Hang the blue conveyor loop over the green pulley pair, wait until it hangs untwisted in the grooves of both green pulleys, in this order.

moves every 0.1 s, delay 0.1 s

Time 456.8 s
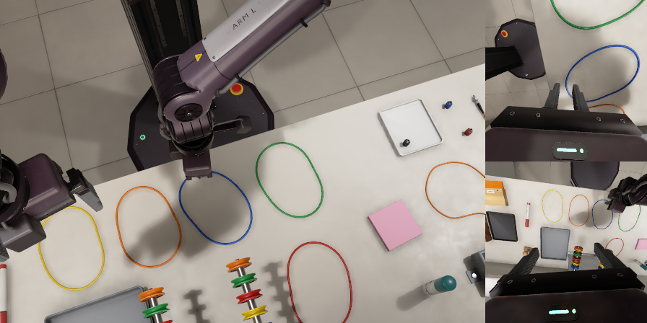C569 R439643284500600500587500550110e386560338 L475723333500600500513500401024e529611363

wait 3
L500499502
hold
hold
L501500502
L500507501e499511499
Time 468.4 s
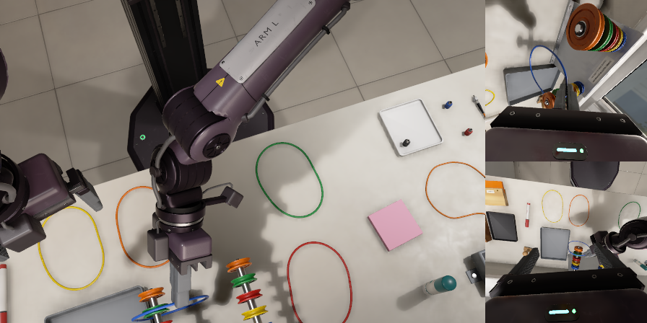C569 R439643284500600500587500550110e386560338 L473688266494564423551436443002e532613363

L503498504500500501500e501497500
L508496506499498502500
L512495508499497503500
L515495510498495504500
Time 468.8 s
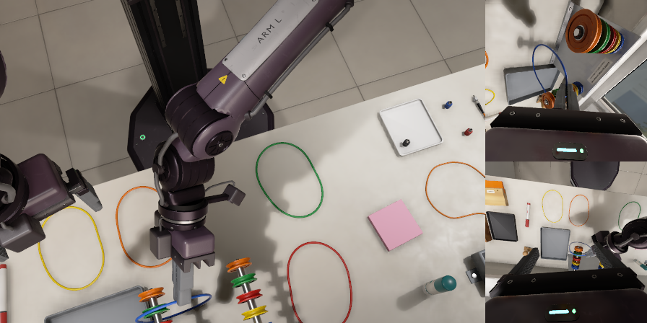C569 R439643284500600500587500550110e386560338 L474687266494563423552436444002e534612364

L515494515497489505500
L513495520497485507500
L512495523496484508500e511508503
L514494523495486508500e513506506
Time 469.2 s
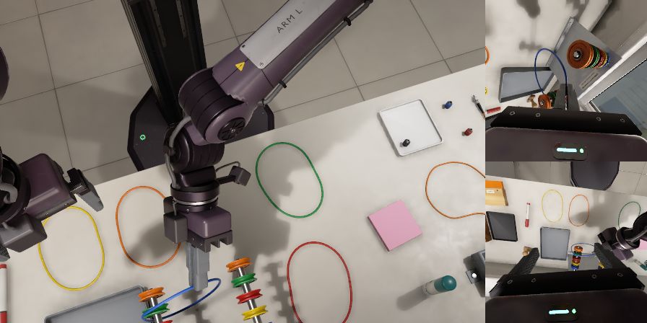C569 R439643284500600500587500550110e386560338 L480685272501561420565440455002e541613366

L516495520494492508500
L518496516493497509500
L519497513493500509500
L518498512493502509500
